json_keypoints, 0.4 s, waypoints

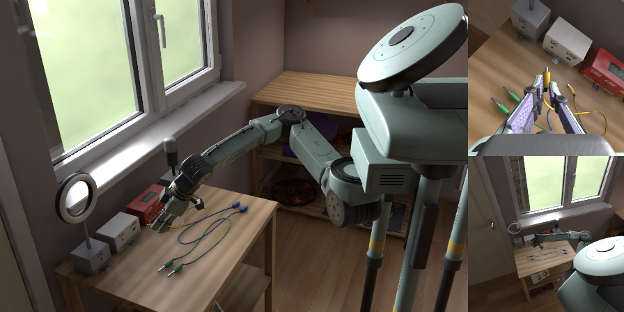R 779 -94 870, 55 -9 -83, 15 -97 21, 11. Base. Camera 456 956 1664, 7 -88 -47, -100 -6 -3
{"arm": {"points": [713.4, -83.1, 970.4, 776.5, -79.3, 867.3, 781.1, -109.0, 873.6]}, "base": [0.0, 0.0, 0.000]}

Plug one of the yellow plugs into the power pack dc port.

{"arm": {"points": [797.6, -8.6, 968.5, 843.2, -4.0, 857.0, 837.9, -26.7, 856.3]}, "base": [-0.3, -0.4, 0.000]}
